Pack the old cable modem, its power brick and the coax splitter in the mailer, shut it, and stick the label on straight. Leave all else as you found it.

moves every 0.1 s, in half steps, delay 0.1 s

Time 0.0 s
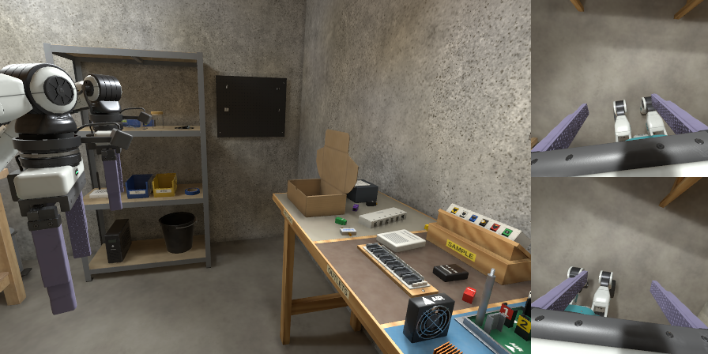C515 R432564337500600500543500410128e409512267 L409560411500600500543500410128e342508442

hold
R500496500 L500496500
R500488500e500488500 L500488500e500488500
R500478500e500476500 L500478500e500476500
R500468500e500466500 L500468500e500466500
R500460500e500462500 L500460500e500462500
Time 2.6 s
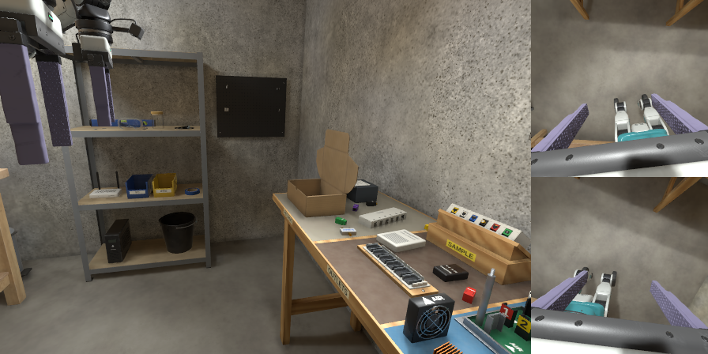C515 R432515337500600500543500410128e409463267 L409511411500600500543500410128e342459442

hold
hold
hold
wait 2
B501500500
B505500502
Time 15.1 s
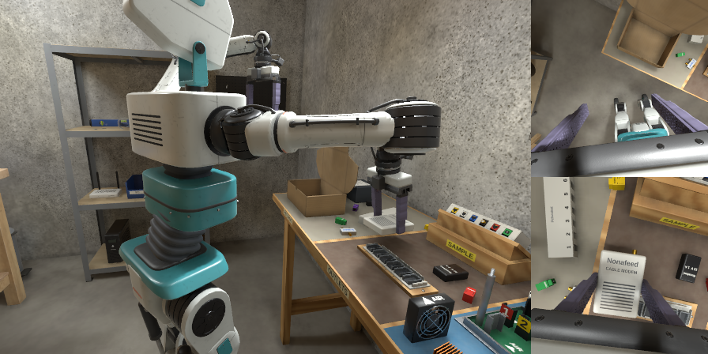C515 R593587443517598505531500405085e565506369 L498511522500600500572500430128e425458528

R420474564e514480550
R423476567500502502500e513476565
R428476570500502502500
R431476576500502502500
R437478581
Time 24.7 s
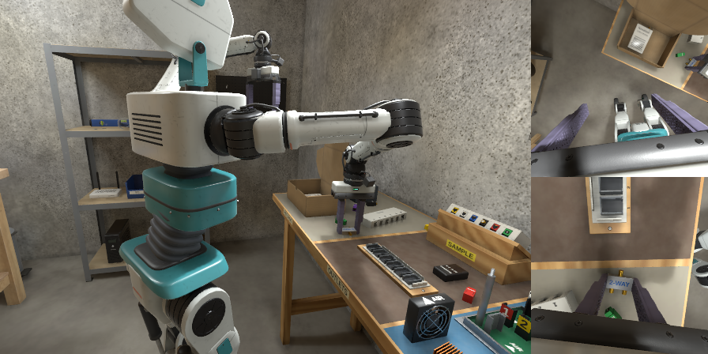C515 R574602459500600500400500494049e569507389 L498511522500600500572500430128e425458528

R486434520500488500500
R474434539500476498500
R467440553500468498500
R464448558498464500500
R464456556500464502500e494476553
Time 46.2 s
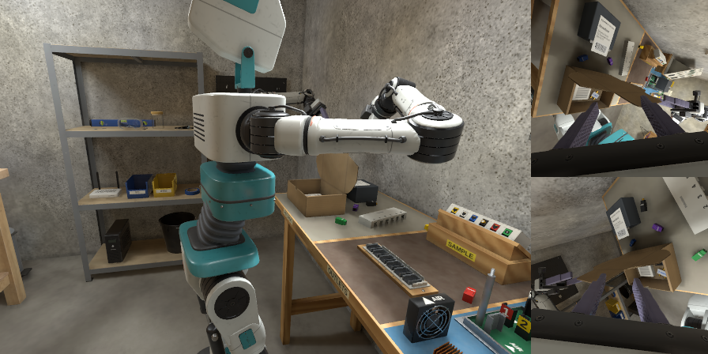C515 R582533497482563575466568435054e580513377 L567533561518563424559432457085e489498578

R489540550 L512540454
R488540546499498496500 L510538456501500498500
R490530535500492490500 L506528466506506492500
R493514524498486482500 L505516478511514485500
R493504512495482477500 L502502489514518480500
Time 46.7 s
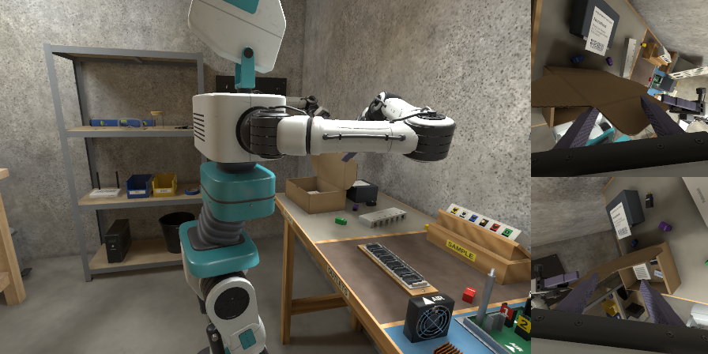C515 R580542508482565574475569433085e582514385 L569542551517566427553431451085e485498580

R494498508494480473500 L498498492515520478500
R489500505495480470500 L492500492517520477500
R484502502497482470500 L488500491517520475500
R481502498495482470500 L482502492519518475500
R482504500493482471500 L481504490519518477500
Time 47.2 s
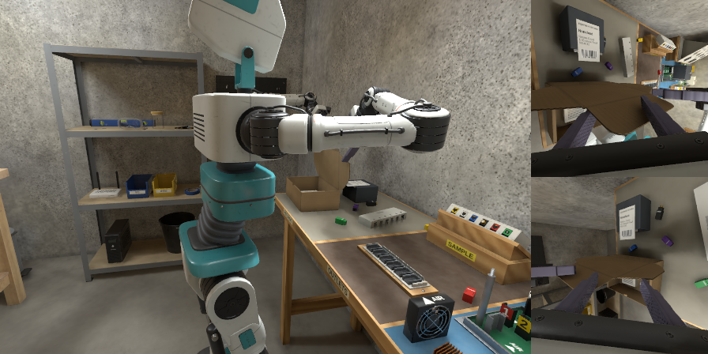C515 R576542509488573567506568427086e582509390 L567542549521573435528432433086e478496582

R480506503491484471500 L481506490522520480500e470490505
R482506504489486472500 L481508490526520481500e474484502
R482508504485486473500 L483512490529518485500
R486512503481488474500 L484516492532516486500
R488514503478490474500 L486518493536514487500
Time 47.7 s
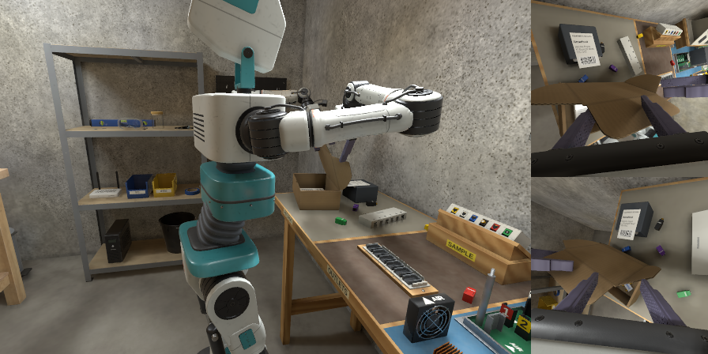C515 R570544509500583555533552422085e582501399 L563543546527582449506445416087e470494583

R490516502478492476500 L486520495539512491500
R496516501476494477500 L487522497539512493500
R500518500474494477500 L487526499540512495500
R502520501477494479500 L490528500538512497500
R506516501482496484500 L492522502533510500506
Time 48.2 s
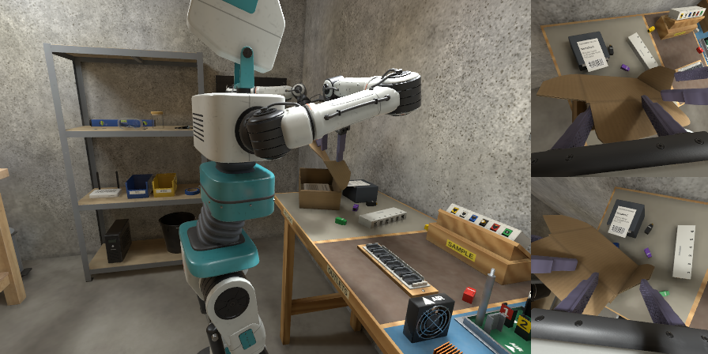C515 R566547510515592536547525416085e578491414 L560546543532590470498469405089e466490582

R516500500496504499500 L502510508520502506500
R521484503505512513500 L510492506503494512500e524476488
R519472502511516522500 L514476505487486515500e528478487
R517466502514520523500 L516466507481480517500
R522470499511524522500 L519468510481478517500
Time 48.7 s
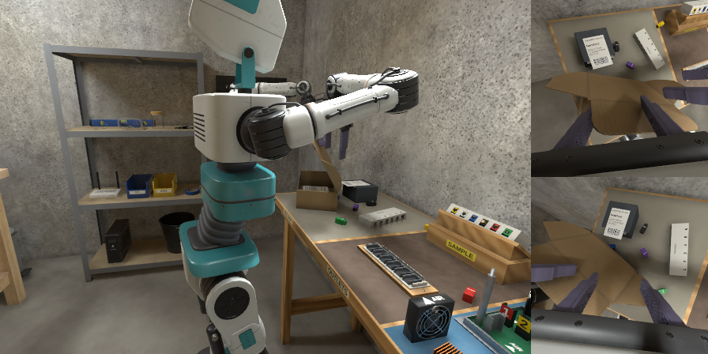C515 R571542510509592537534532412085e578492412 L562543545524592471509468406084e472486580

R530478495507526521500 L525476517485474514500
R540490488500528516500 L532490530493470512500
R549502482494530510500 L536502541501468512500
R552508477491532506500 L537508545505468511500
R552508477491534506500 L537508545507468511500
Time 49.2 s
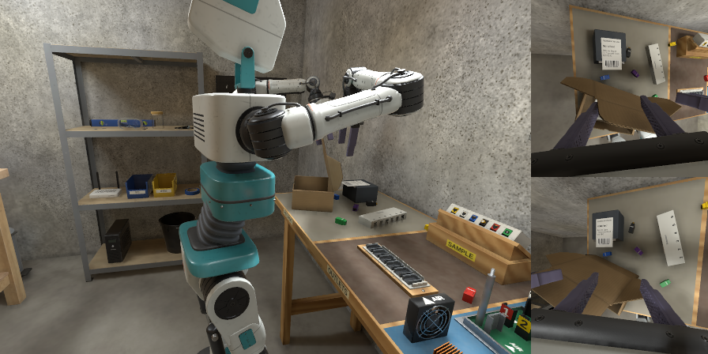C515 R582540506507594535504534406085e579493409 L571540554521594472539466415084e482484576

R552506477490534509500 L537508545507466511500
R552506477490532509500 L535508545506466509500e540490478
R552508477491532506500 L535508545504468509500e543490473
R550508478491532506500 L535506543504468509500e547496473
R545506481493528506500 L531506536504472509500
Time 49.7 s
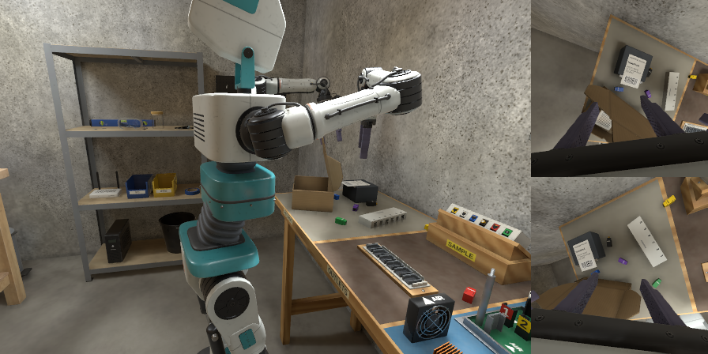C515 R596542500508597523471525407085e578492411 L581542566518597482567475430084e494482569

R535506484493524504500 L525506529504476507500
R521504491 L514504517503486503500
R505500497498504500500
L500498500502500500500
L500498500
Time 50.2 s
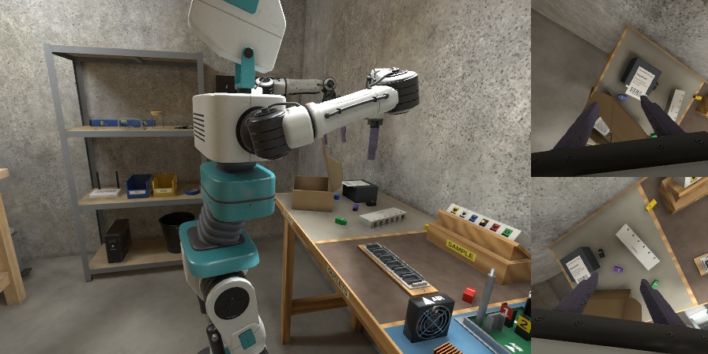C515 R601543497508598519460521411085e578492413 L584543570516598486575479438084e499483566

R496500501502500500465 L499500502500500500466
R480500501502510500500 L491498514496492501500
R461498501500522500500 L483496523494482501500
R447498500500530502500 L478498522492476502500
R440498500500534502500 L479500517490472502500
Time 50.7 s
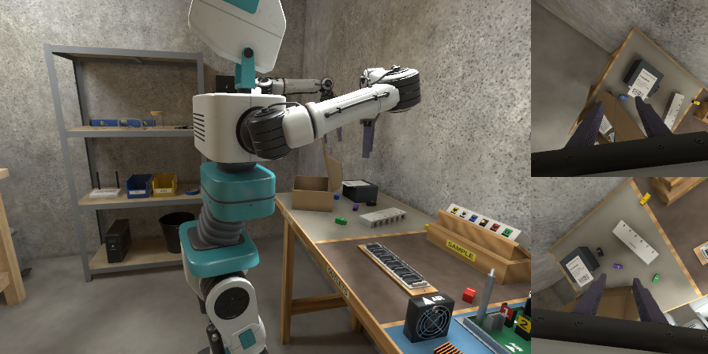C515 R594543498511598519448522417050e578490412 L581542574517597484582477448050e496483568

R438498498500536502500 L480504513490470502500
R436500499500536502500e489474505 L478504511490470502500
R436498499500536502500 L473504508490470500500e461508526
R436498499500536502500 L471506507490472500500e457512527
R440498498500534502500 L471510507490474502500
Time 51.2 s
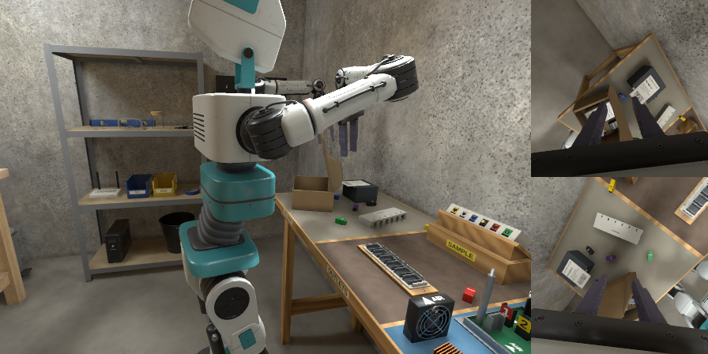C515 R576542497516598515423522440050e575483413 L574544577521596480594475476050e487485574

R446502498500530502500 L477514505492480502500
R467516498501522504500 L490524502496488501500
R489530498500512502500 L502534500
R504540499 L510538498
R508542500 L510538498
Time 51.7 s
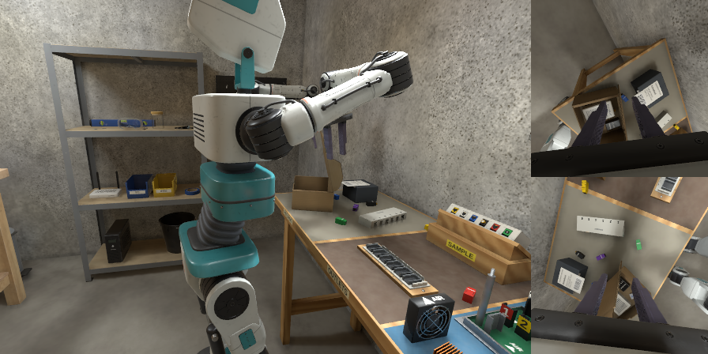C515 R569548497517598512413521455050e574483415 L572551577522595479596475487050e484488577

R510540500 L510534500
R510536498 L508532500
R508522498 L506520499
R502508500
R500500500
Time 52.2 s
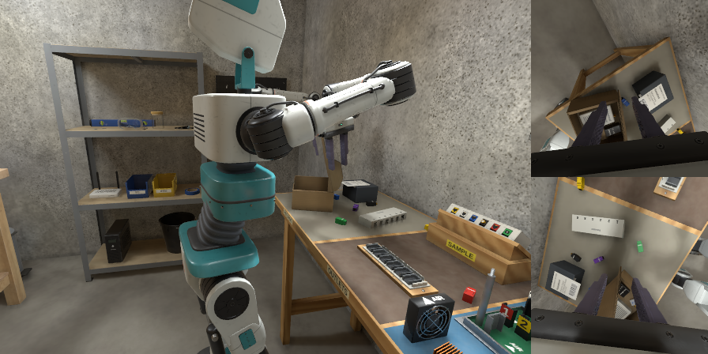C515 R571556497517598512413521454050e576487415 L574558577522595479596475486050e485490577

hold
hold
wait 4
R502498500500500500460 L500500500500500500460
R502498500500500500460 L500500500500500500460
R500500500500500500460 L500500500500500500460
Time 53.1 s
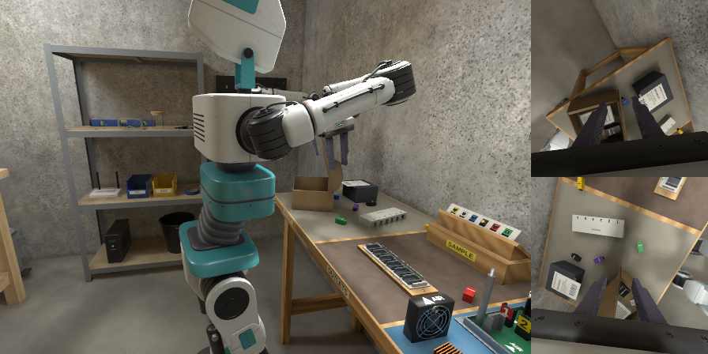C515 R571555497517598512413521454040e576487415 L574557577522595479596475486050e485490577

R500500500500500500460
L500500500500500500460
L500500500500500500479
hold
hold
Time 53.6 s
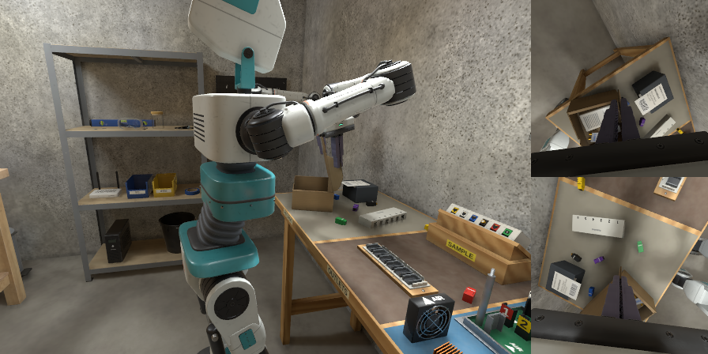C515 R571555497517598512413521454002e576487415 L574557577522595479596475486002e485490577

hold
hold
R505502495503504503500 L495500497500496502500
R511504485506512509500 L488500493502490508500
R517504475509520514500 L480498484501484512500e499500502
R522506470510526516500 L475498481502480516500e496498501
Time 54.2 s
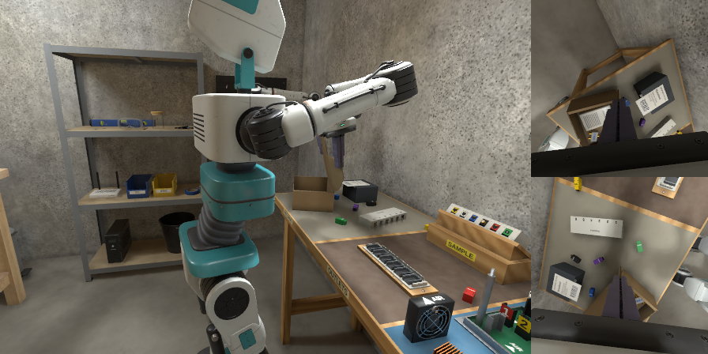C515 R572556495514598514410518460002e577489410 L572557576519596481597479492002e485489577

R523504474508528519500 L475498481500478516500e501488496
R522504478505528521500 L475500481498478517500e506482490
R521502483501528522500 L475500481498478519500e508492492
R521500485497528523500 L477500481496480519500e512506497
R519500492495530524500 L487502489497484521500e529510491
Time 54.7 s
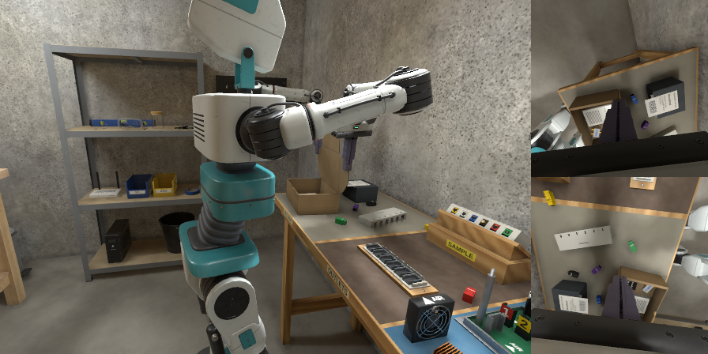C515 R578556489500598517401502485002e580493402 L565557570506598483599496513002e487487575

R512500499491528525500 L501502498495490524500
R509500502491526523500 L513504503495496524500
R507500503492524518500 L517504504496500519500
R504500501494516512500 L513502503497500513500
L506502501
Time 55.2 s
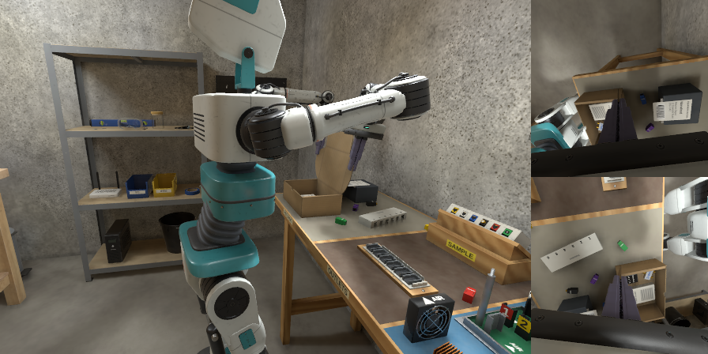C515 R581556489484598513402483509002e580495406 L567557570486597478596518520002e503492567

R500500498501498498500 L500500500501500498500
R498502499503490493500 L494500499503500493500
R500502498504482491500 L489500498504498491500
R500502498504476489500 L485500499504498489500
R500502498505474486500 L483500498503498487500
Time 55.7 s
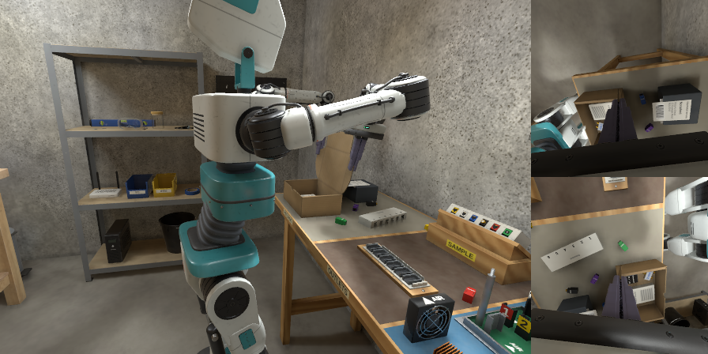C515 R581556489488598514401488500002e580495404 L566557569492598480597513521002e496489572

R500502498505474486500 L483500498503498487500
R500502498504476489500 L485500497504498489500
R500502498504480491500 L489500498502500491500
R500502498503488493500 L493500497503500493500
R500500500501494498500
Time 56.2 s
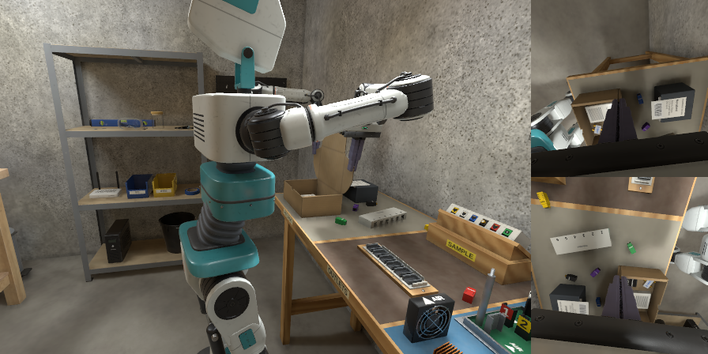C515 R581556488496599517402499478002e580495402 L562557568503598483597501523002e484488577

L498500500500500500500
hold
L500500500
R500500500500502500540 L500500500500500500540
R500500500500502500540 L500500500500500500540
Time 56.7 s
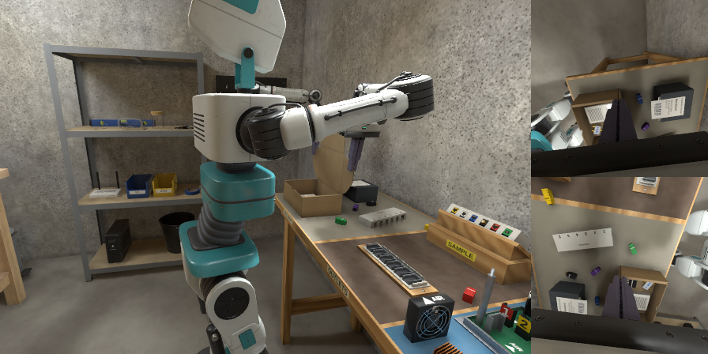C515 R581556488496599517403500477002e580495402 L562557568504598483597500523002e484488577

R500502500500500500540 L500500500500500500540
R500500500500500500540 L500500500500500500540
R500500500500500500540 L500500500500500500540
R500500500500500500540 L500500500500500500540
L500500500500500500540
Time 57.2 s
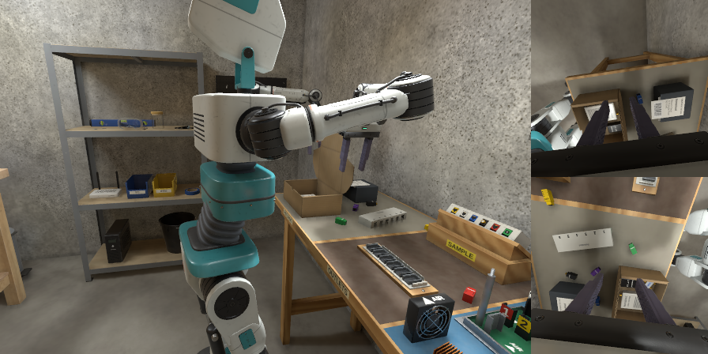C515 R581556488496599517403500477086e580495402 L562557568504598483597500523042e484488577

L500500500500500500540
L500500500500500500540
L500500500500500500540
L500500500500500500540
L500500500500500500529
hold
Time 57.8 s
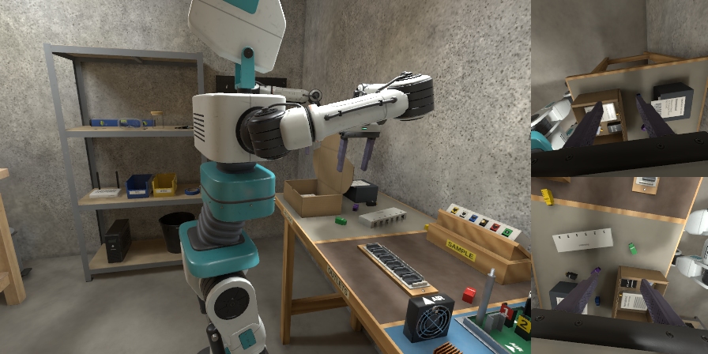C515 R581557488496599517403500477086e580495402 L562557568504598483597500523082e484488577

hold
R500484500 L500486500
R500458500e494478499 L500460500
R498442500504496499500e491470496 L501442498500504498500
R498442500507492496500 L501440498497508495500
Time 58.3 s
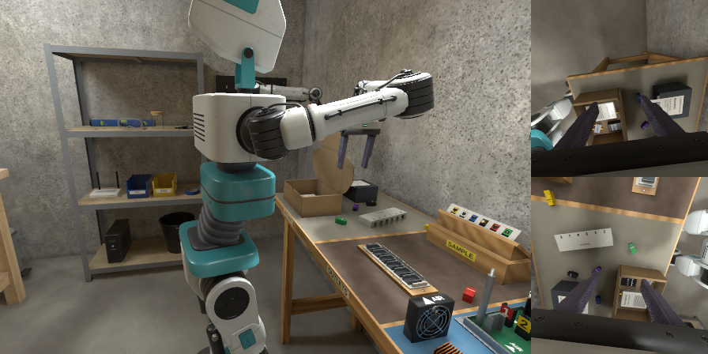C515 R581550488496598517403500477086e579491402 L562551568504598483597500523085e484485576

R501456504511486493500 L501456496491514490500
R501476506517478492500 L503476495488522484500
R500486508520474489500 L503488495487526480500
R499490506520474489500 L504490493485526481500
R499490506522474489500 L503490493485526481500e484512510
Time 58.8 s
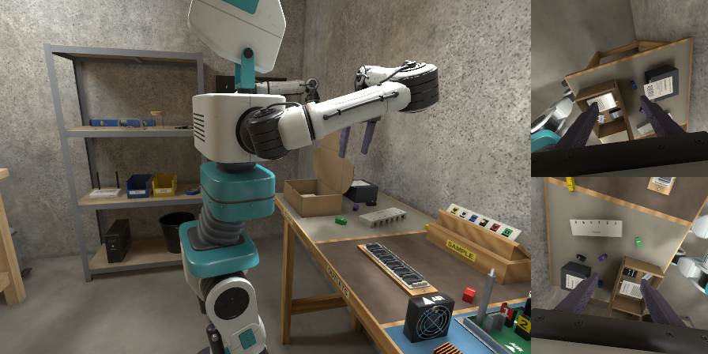C515 R581542490499595531409512460086e579492394 L562542567513595472599488505085e479488579

R499490506522474491500 L501490494485526481500
R497488507521474491500 L502488491487526480500
R498490509520474489500 L501490494487526480500
R498490509520472489500 L501488494485526481500
R497488507522472491500 L501488494486526483500
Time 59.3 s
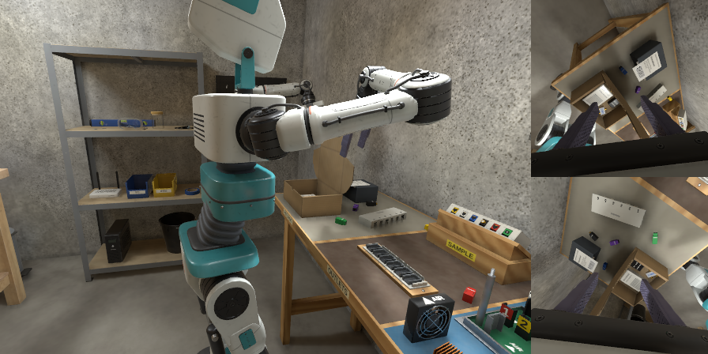C515 R580539492499587549424531443086e580498384 L563539565521587455593469483085e475492581

R497488505522474491500 L500488492486526483500
R497488505520474489500 L500488492485526481500
R496488507520474489500 L499488494485526481500
R496488507522474491500 L499488494487526480500
R497488505522474491500 L500488492487526480500
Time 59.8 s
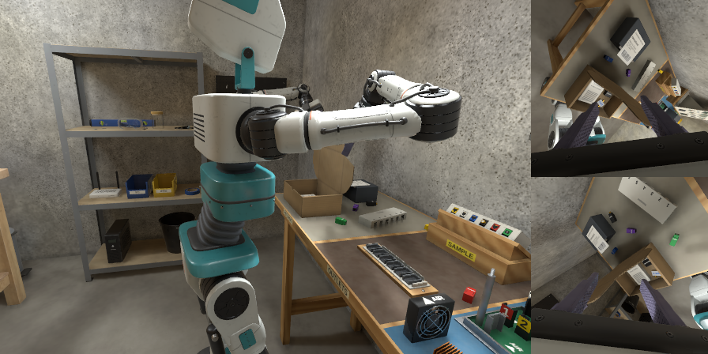C515 R579535493492576565444551434086e579506377 L562535563522575438579449467085e477497582

R497488503520474489500 L500488492485526481500
R495488505518476490500e497516486 L499490494486524483500
R495490505517478492500 L497490495488522484500
R499492502513484495500 L499492496493514489500
L500496498497506497500
